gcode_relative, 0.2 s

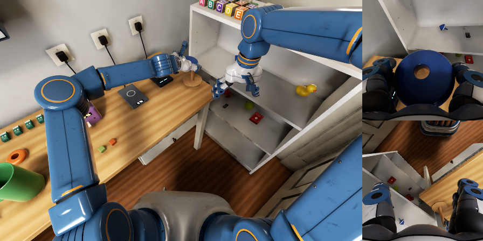R 485 -182 231, 0 0 -100, 0 100 0, 115, tips 0 -72 116, 15 70 117, -15 70 117. L 728 -7 180, 79 -40 -46, -50 -86 -10, 98, tips 0 62 115, 15 -55 118, -16 -62 116. Camera 90 -14 616, 57 4 -82, 5 -100 -1

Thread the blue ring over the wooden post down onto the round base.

T2 G91 G1 X27.5 Y-18.2 Z-0.8 A-0.1 B-0.4 C1.7 S82.9
T2 M100 (middle) 0.0 1.3 0.8
